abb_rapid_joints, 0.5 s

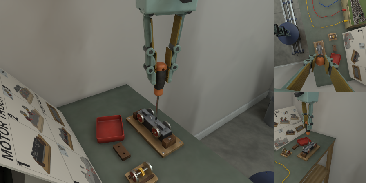R joints 33 34 103 -1 42 77, 659 -411 239, -1 0 -100, 94 -33 -1, 32. Torso joints 217. Camera 976 -64 477, -48 -69 -54, -82 57 0
MoveAbsJ [33.0,34.4,103.5,-0.6,42.4,76.7], vmax, fine, tool0;
g_MoveTo 31.6;
Set_torso [217.5];

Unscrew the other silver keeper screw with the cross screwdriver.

MoveAbsJ [33.1,34.7,103.1,-0.4,42.1,122.7], vmax, fine, tool0;
g_MoveTo 22.4;
